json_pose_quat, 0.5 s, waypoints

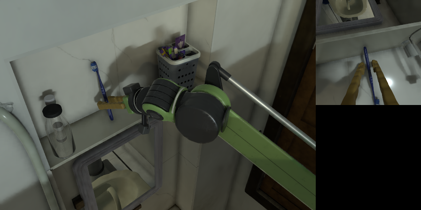R 766 225 1791, 86 11 -50, -10 99 4, 22. Camera 159 537 2328, 59 -50 -63, -64 -77 0
{"arm": {"position": [0.766, 0.225, 1.791], "rotation": [0.496, -0.034, 0.867, 0.043], "gripper": 0.022}}

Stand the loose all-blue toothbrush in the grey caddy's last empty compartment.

{"arm": {"position": [0.792, 0.226, 1.871], "rotation": [0.458, -0.036, 0.887, 0.040]}}
